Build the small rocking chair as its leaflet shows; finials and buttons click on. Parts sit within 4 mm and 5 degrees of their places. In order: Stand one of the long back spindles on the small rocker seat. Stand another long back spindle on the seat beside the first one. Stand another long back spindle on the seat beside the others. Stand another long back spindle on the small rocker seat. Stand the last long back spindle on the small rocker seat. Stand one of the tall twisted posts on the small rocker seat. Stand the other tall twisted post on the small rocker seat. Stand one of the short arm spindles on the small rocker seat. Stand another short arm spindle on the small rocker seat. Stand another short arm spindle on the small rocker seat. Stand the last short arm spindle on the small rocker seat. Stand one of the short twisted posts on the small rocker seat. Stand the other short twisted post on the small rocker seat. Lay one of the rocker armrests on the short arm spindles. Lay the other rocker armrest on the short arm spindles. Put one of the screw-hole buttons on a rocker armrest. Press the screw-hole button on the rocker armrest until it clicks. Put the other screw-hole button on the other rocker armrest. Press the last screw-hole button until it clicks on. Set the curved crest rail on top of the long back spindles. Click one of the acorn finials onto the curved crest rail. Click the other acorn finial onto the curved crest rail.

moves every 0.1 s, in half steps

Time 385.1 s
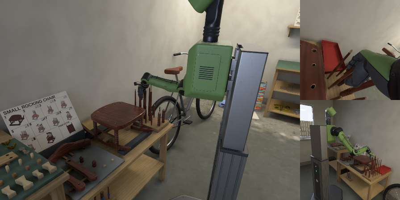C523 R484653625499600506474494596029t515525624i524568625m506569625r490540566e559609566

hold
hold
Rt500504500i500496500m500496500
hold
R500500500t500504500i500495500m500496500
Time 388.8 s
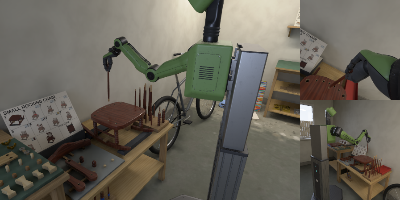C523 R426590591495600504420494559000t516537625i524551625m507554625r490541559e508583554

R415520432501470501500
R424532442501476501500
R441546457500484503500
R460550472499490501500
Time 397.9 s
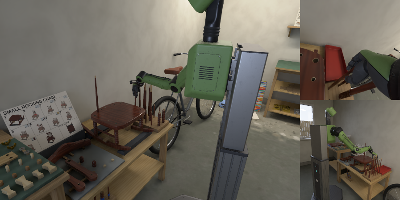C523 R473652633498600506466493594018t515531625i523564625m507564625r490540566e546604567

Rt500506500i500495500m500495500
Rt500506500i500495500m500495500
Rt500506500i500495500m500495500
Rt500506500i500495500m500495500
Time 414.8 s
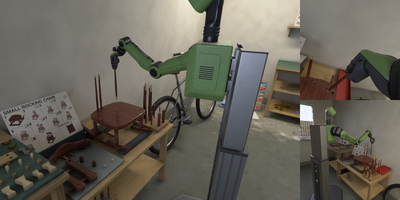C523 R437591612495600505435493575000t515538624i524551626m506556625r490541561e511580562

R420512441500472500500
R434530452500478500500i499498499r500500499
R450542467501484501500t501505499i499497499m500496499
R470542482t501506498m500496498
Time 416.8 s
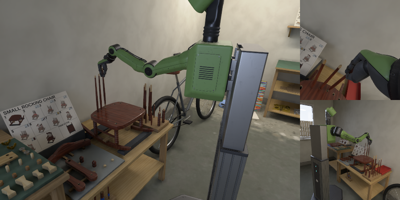C523 R417602599494600504419493559000t515538624i524550626m506555625r490541559e504577554

R499502499
R499500499
hold
hold
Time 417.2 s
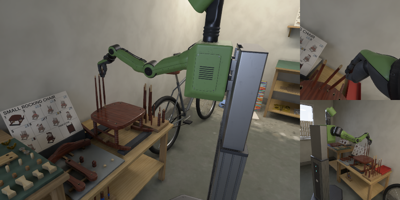C523 R417602599494600504419493559000t515538624i524550626m506555625r490541559e504577554

hold
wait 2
R500502500
R501504501
R501510501
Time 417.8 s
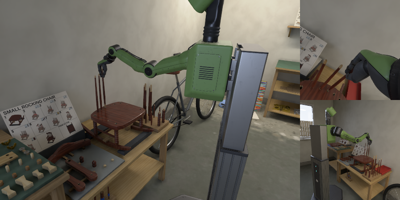C523 R417603599494600504419493559000t515538624i524550626m506555625r490541559e504577554

R500512500
hold
R500502500
hold
hold
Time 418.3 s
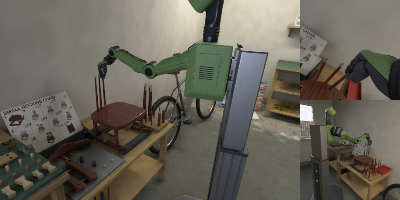C523 R417604599494600504419493559000t515538624i524550626m506555625r490541559e504578554

R504514499500502500500
R507526499500504503500
R506526500
R504516502
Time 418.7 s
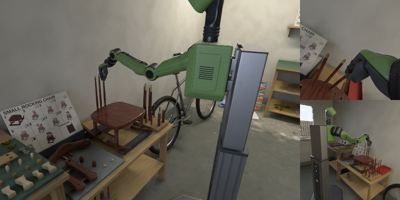C523 R418609599493600504421492560000t515538624i524550626m506555625r490541559e506581553

R503508500
Rt500506499
hold
hold
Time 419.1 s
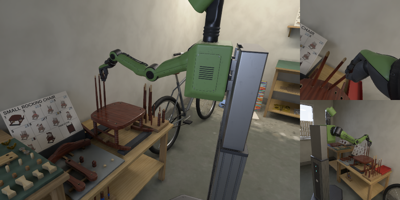C523 R419610599493600504421492560000t515539625i524550626m506555625r490541559e506582553

Rt500504498i499498499m500497499
Rt500501500i500499500m500499500
Rt500499500i500501500m500501500
Rt500498500i500502500m500502500
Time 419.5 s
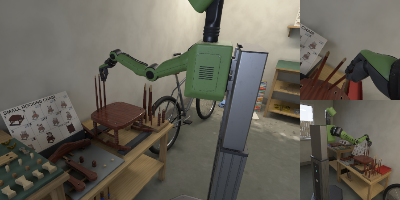C523 R419610599493600504421492560001t515537625i524550626m506556625r490541559e506582553

Rt500497500i500503500m500503500
Rt500496499i501508501m500504499
Rt500489500i501520501m500512500r500499503
Ri501518501m500510500r500499505
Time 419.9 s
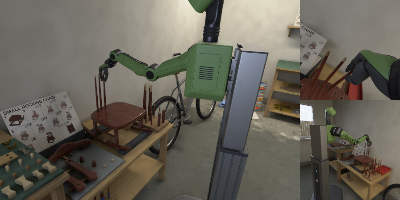C523 R419610599493600504421492560018t515529624i524560627m506565625r490541561e506582553

Ri500514499r500499505
Ri500505499
Rr500500502
Ri500500499
hold
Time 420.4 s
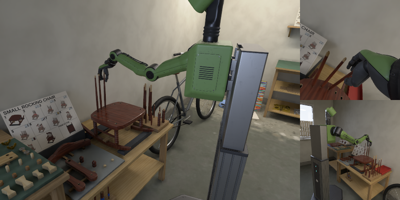C523 R419610599493600504421492560029t515525625i524568626m506569625r490540565e506582553

hold
hold
hold
hold
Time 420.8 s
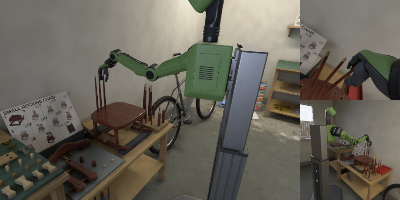C523 R419610599493600504421492560029t515525625i524569625m506569625r490540566e506582553

R499470499
R500436500499502501500
R505410506
R516408515500506500500
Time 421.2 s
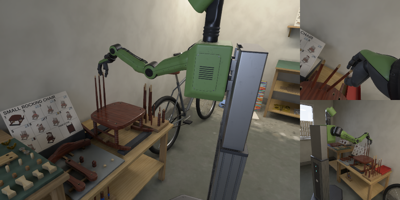C523 R419598600492600504421492561029t515525625i524569625m506569625r490540566e505577555

R543434537497516500500
R566472559494526500500
R578504572496532498500
R581522575496534498500
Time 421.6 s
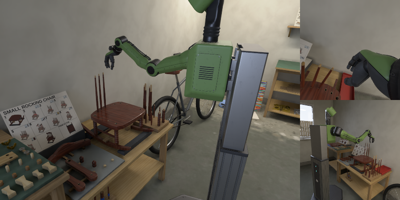C523 R429589608493600503431493572029t515525625i524569625m506569625r490540566e509577562

R581534572497534497500
R580538571499532499500
R580542568500532497500
R581544567500532497500
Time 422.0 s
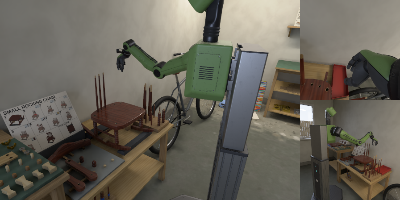C523 R448598626495600503453495588029t515525625i524569625m506569625r490540566e520582569

R581546567500532497500
R580546565500532497500
R580548562500530497500
R580550559503528497500
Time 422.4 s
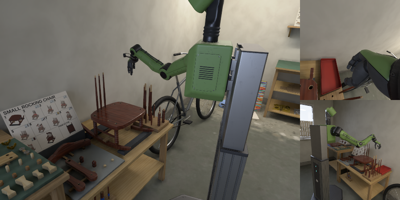C523 R463607638497600503472496596029t515525625i524569625m506569625r490540566e531586575

R580554559503528497500
R579558558503528497500
R575566554503524500500
R566574548504520499500
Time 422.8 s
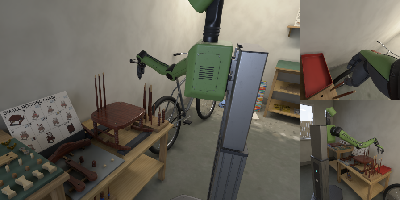C523 R481621652500600506494494600029t515525625i524569625m506569625r490540566e541588579

R550582536
R533588524
R518586511501496501500
R507578502501490501500
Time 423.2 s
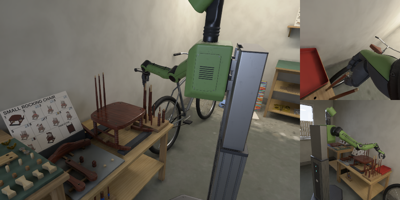C523 R489639658500600507498493600029t515525625i524569625m506569625r490540566e544591578

R501568499501488499500
R500556497500490500500
R499532499500494500500
hold
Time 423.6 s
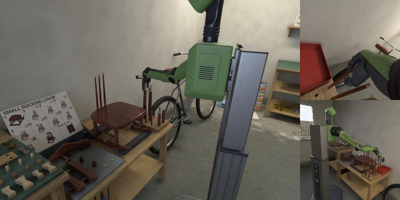C523 R489651658499600507491493599029t515525625i524569625m506569625r490540566e543593577

hold
hold
hold
Rt500506500i500496500m500496500
Rm500495500
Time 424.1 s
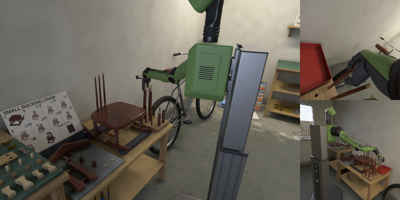C523 R489651658499600507490493599024t515527625i524567625m506567625r490540566e543593577

Rt500506500i500495500m500495500
Rt500505500i500495500m500495500
Rt500505500i500495500m500495500
R500500500t500505500i500495500m500495500
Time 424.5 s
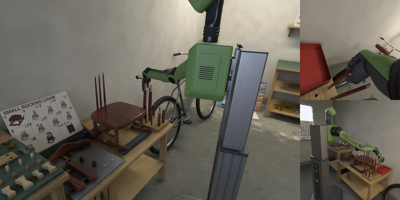C523 R489651658499600507490493599012t515534625i524561625m506560625r490540566e543593577

Rt500506500i500495500m500495500
Rt500505500i500495500m500495500
Rt500506500i500495500m500495500
Ri500494500m500495500
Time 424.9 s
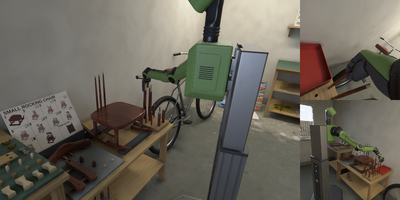C523 R489651658499600507490493599002t515539625i524556626m506555626r490540566e543593577

Rt500505498i499499499m500499499
Rt501508497i498498498m500498498r500500498
R500496500r500500497
R500472500500504500500t501508498i499496499m500496499
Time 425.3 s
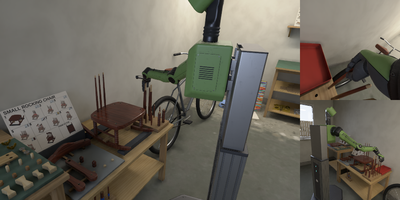C523 R489651658499600507490493599000t515540624i524556625m506555625r490540564e543593577

R500444500501510501500r500500497
R494424497500510500500
R488414490500508500500
R470408476500500500500r500501498
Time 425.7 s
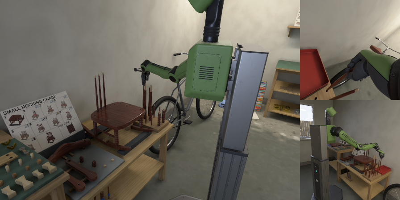C523 R487634657499600508497492600000t515541625i524556626m506555626r490540561e545591579

R456408464499492499500
R442412456499484499500
R437420450500478500500
R430428445500474500500
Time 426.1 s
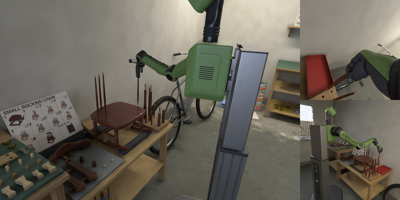C523 R477617648499600507487493599000t515541625i524556626m506555626r490541560e540589578

R427432442500472500500
R424436439500470500500
R423440438499470501500
R422444436499468501500
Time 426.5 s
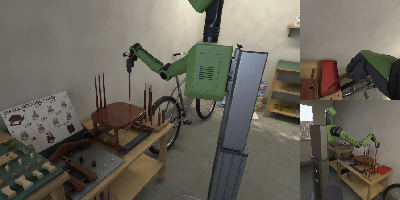C523 R459602634497600507463493593000t515541625i524556626m506555626r490541560e530586574

R420450432500468500500
R419456431499466501500
R416462431499466501500
R412474432500466500500
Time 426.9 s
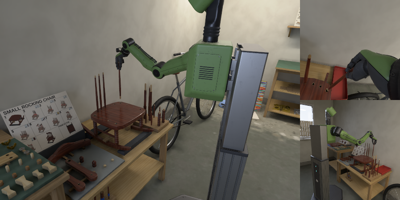C523 R442593619495600506441493580000t515541625i524556626m506555626r490541560e518582567

R412490435500468500500
R423516446500472500500
R438536460500480500500
R460542477500488500500
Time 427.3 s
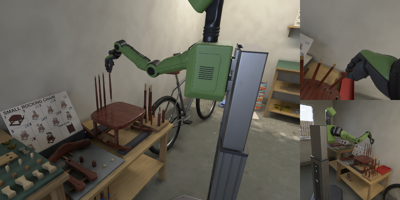C523 R427597609495600505427494568000t515541625i524556626m506555626r490541560e509577560

R479536489501494501500
R493520496
R499508499
R499500499
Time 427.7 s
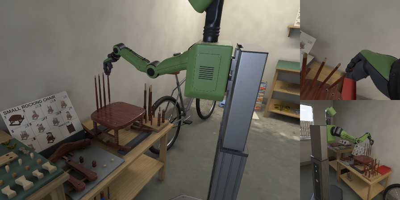C523 R425601608495600505426493567000t515541625i524556626m506555626r490541560e508579559

hold
hold
hold
hold
